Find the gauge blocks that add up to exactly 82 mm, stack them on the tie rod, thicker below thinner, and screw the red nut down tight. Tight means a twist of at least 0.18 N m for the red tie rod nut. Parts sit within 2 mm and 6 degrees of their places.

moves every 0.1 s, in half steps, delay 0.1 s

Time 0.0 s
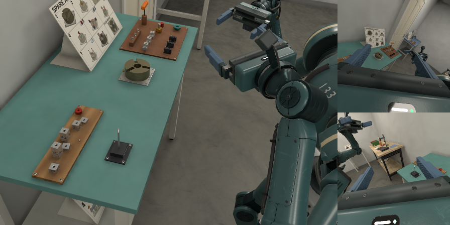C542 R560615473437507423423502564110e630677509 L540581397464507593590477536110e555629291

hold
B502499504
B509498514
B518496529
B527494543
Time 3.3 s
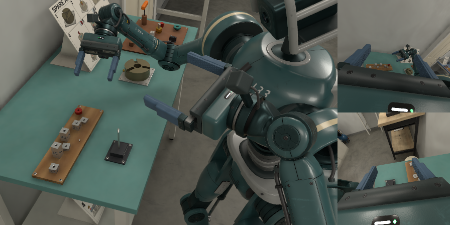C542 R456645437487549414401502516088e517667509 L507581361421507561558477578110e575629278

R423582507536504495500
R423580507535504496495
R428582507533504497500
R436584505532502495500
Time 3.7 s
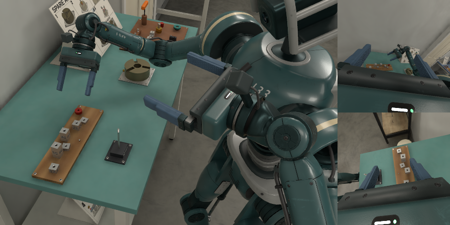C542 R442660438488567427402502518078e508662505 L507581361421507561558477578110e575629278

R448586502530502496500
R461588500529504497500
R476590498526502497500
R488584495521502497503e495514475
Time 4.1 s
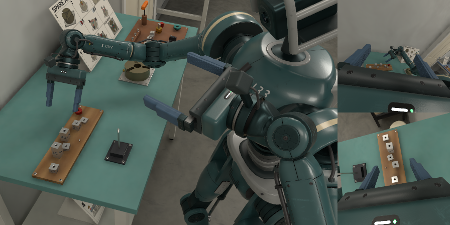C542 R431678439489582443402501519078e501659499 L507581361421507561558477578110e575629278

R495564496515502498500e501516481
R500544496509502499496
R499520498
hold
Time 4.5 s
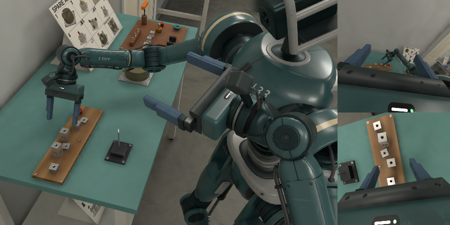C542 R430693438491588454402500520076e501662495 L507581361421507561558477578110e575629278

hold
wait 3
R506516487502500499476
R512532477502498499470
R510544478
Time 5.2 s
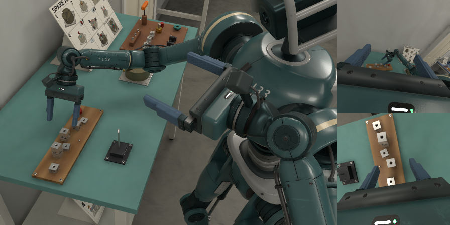C542 R430694437490588454402500521073e501662495 L507581361421507561558477578110e575629278

R503544489500500500480
R500540496
R501532497
R501520497
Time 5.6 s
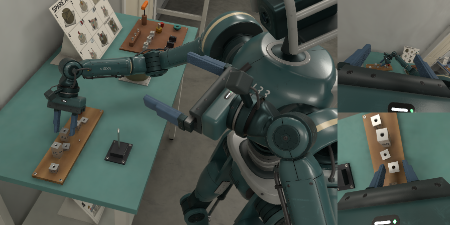C542 R431703434491588454402500520044e502665493 L507581361421507561558477578110e575629278

hold
hold
R498498501501500502474
hold
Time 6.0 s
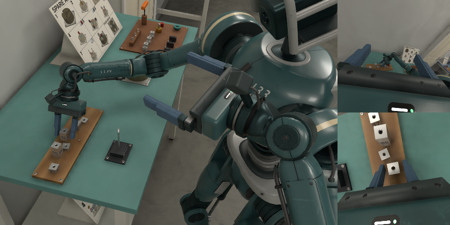C542 R431706433491588454402500520044e503666493 L507581361421507561558477578110e575629278

R500500500500500500500
hold
hold
hold
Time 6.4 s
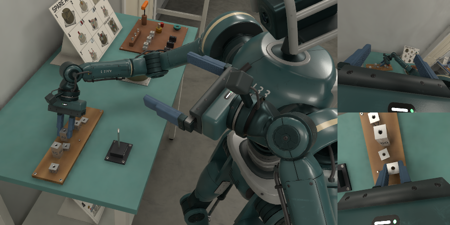C542 R431705434491588454402500520024e503666493 L507581361421507561558477578110e575629278

R500500500500500500493
R500500500500500500504
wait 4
R500480500
R502456499
R504432500
R513422499e491484508
R524410498
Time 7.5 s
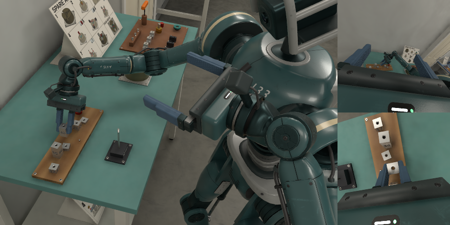C542 R432698434490589455402500520024e502664494 L507581361421507561558477578110e575629278

R537410497
R555422496
R573436495499500498500
R588462493e527508531
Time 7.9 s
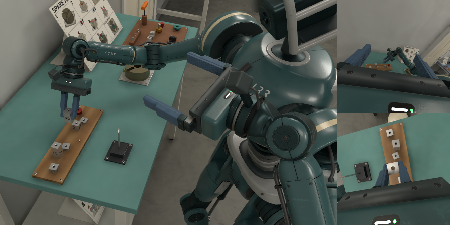C542 R439680433490589455402499520024e501661498 L507581361421507561558477578110e575629278

R597484492e537516532
R602496492e542516533
R600500493e542512533
R595506493501500497500e540512530
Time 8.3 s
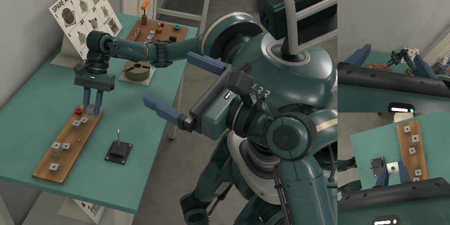C542 R458675432490588454402499521024e509663505 L507581361421507561558477578110e575629278

R585512495
R561512494
R539508496
R518504499
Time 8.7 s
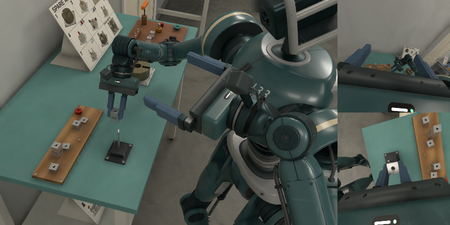C542 R475676431490589455402500521024e516665511 L507581361421507561558477578110e575629278

hold
R500500500
hold
R501500497
R498500485
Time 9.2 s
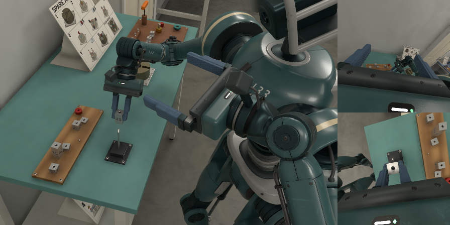C542 R478677431491589455402501521024e517665511 L507581361421507561558477578110e575629278

R497500471
R496504470
R497508479498502501500
R498512489
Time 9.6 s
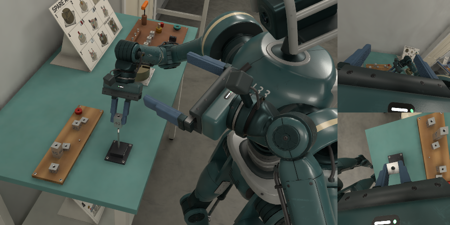C542 R477677426491589455402501521024e515666508 L507581361421507561558477578110e575629278

R501514497
R500516500
R500518500
R500530500
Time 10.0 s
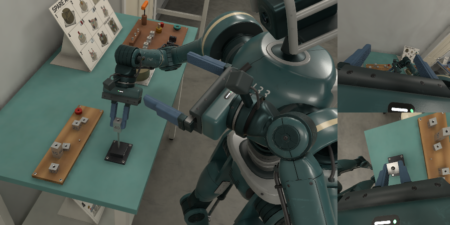C542 R477680425490588454402500522024e516668507 L507581361421507561558477578110e575629278

R500542500
R500550500
R500550500
R500548500
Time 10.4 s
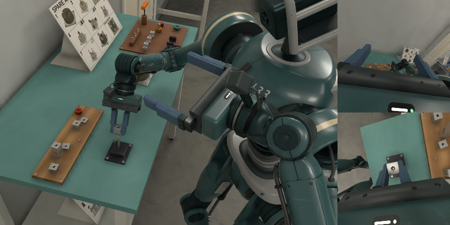C542 R477688424490588454402501522024e520670508 L507581361421507561558477578110e575629278

R500548500e522516499
R500544500
R500536500
R500526500
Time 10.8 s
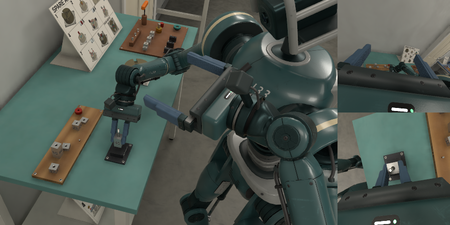C542 R477699424490588454402501522024e524672509 L507581361421507561558477578110e575629278

R500518500
hold
R500506500502500499500
hold
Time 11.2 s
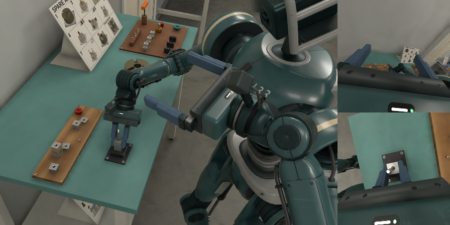C542 R477702424490588453402500522024e526673509 L507581361421507561558477578110e575629278

hold
R500506500502500499516
hold
hold
hold
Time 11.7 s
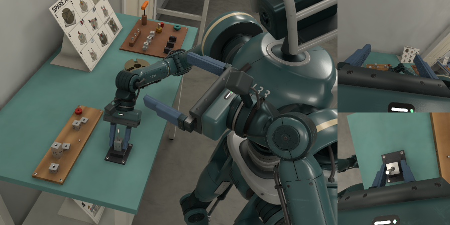C542 R477703424490588454402500521040e525673509 L507582361421507561558477578110e575629278

R501486506
R503464512
R502442520
R507424524
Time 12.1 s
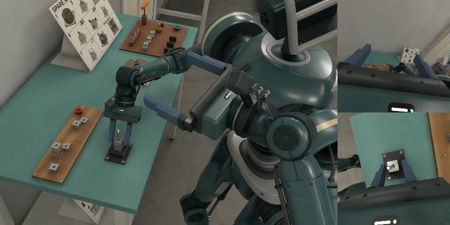C542 R477698426490588454402500522040e525672510 L507581361421507561558477578110e575629278

R502416531500500500506
R492416535e480468517
R468440540500500500512
R435476543
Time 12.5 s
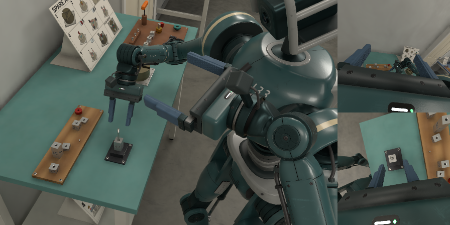C542 R477681433490588454402500522050e521665514 L507581361421507561558477578110e575629278

R408508544502500499512
R399520545
R402528543500502500508
R407536543501502502500
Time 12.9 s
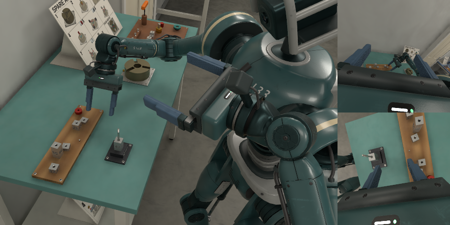C542 R458683442491589455402501521071e516662514 L507581361421507561558477578110e575629278

R418546538
R430558531
R449558523
R465546516
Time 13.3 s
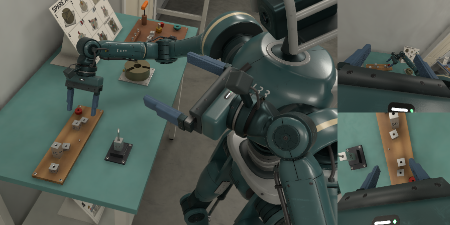C542 R442693449491589455402501522074e512662510 L507581361421507561558477578110e575629278

R482528508501502502505
hold
R500504500
R500502500500500500497
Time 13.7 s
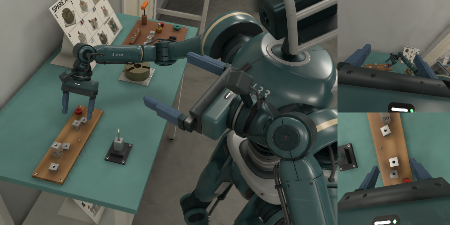C542 R439698451490589455403500522079e511663508 L507581361421507561558477578110e575629278

hold
hold
hold
hold
R498512489500500500477e499510487
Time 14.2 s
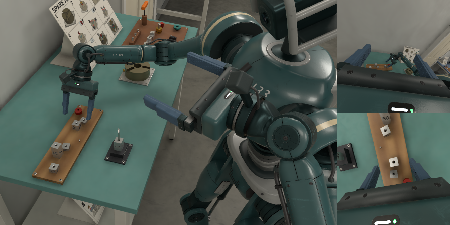C542 R439698451490589455403500522076e511663508 L507581361421507561558477578110e575629278

R497528483500500500471e498516480
R497538483
R498538492500500500486
R500532496
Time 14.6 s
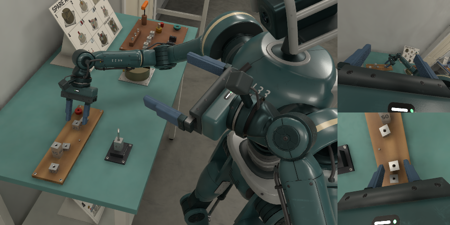C542 R438703448490589455403500522045e511665505 L507582361421507561558477578110e575629278

R499526498
R499514498
hold
hold
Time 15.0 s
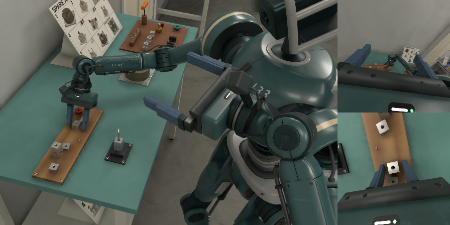C542 R438708447490589455403500522044e511667504 L507581361421507561558477578110e575629278

R500500500500500500474
hold
hold
hold
hold
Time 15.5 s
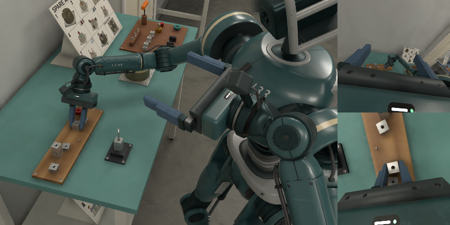C542 R438708448490589455403500522024e511667504 L507581361421507561558477578110e575629278

hold
R500500500500500500493
R500500500500500500504
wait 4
R502476499
R502448499
R507422496
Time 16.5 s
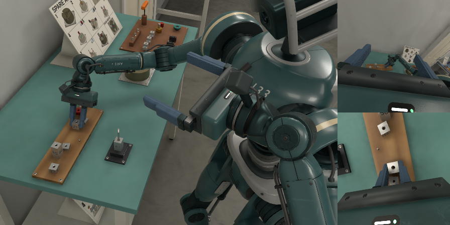C542 R438705447490589455403500522024e511666504 L507581361421507561558477578110e575629278

R516410491
R528404481500498500500e488482507
R543406475e491486505
R566426462
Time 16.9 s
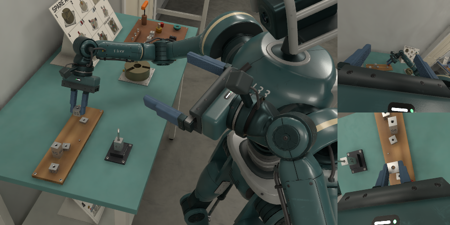C542 R442686445490589456402499522024e509662507 L507581361421507561558477578110e575629278

R583452452
R595478445
R599494443
R595506445501498497500
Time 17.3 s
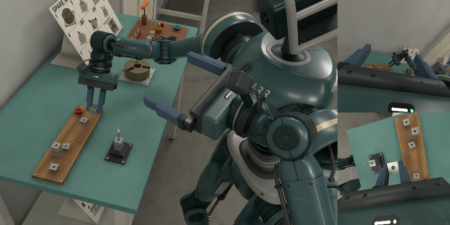C542 R457677436489589456402499522024e511662509 L507581361421507561558477578110e575629278

R587510447e515526489
R563512461e514524488
R542510476e511518491
R522506490499500498500e506508499
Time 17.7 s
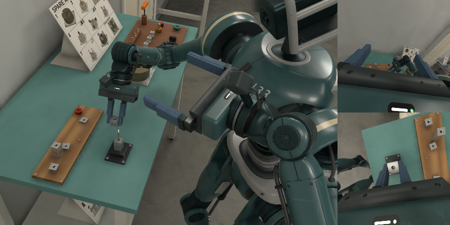C542 R476679426490589456402500522024e514666507 L507581361421507561558477578110e575629278

hold
hold
hold
R497506499
R497512499
